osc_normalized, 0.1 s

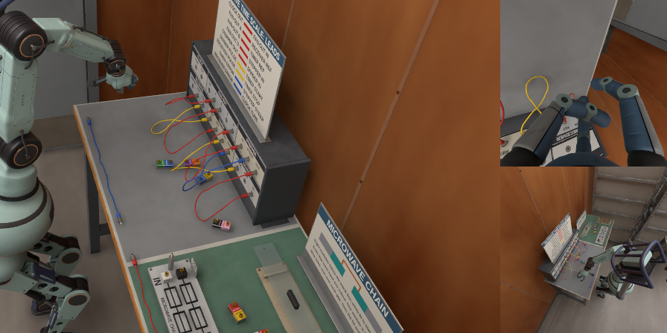R 344 249 159, 23 43 -87, 31 82 49, 31, tips 0 28 102, 18 11 147, -19 11 146. Base. Camera -18 -1400 1418, 36 64 -68, 92 -36 16

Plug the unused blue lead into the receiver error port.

[-0.115, 0.002, -0.057, 0.020, 0.012, 0.110, 0.56, 0.000, 0.000, 0.000, 0.000, 0.000, 0.000, 0.000, 0.000, 0.000, 0.000, 0.000, 0.000]
